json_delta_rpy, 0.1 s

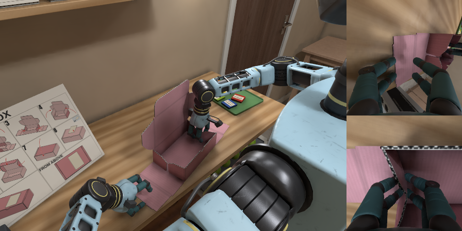R 451 -105 19, 1 0 -100, -22 98 0, 0, tips 18 -6 131, 19 7 130, -19 6 129, -19 -7 131. L 379 230 29, 14 -66 -74, 15 -72 67, 34, tips 19 25 132, 19 -24 131, -19 -24 131, -19 25 131. Base. Camera 7 426 659, 59 -52 -61, -66 -75 1

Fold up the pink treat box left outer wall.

{"left": {"position": {"x": 0.7, "y": -1.3, "z": -0.3}, "grip": 0.31}}
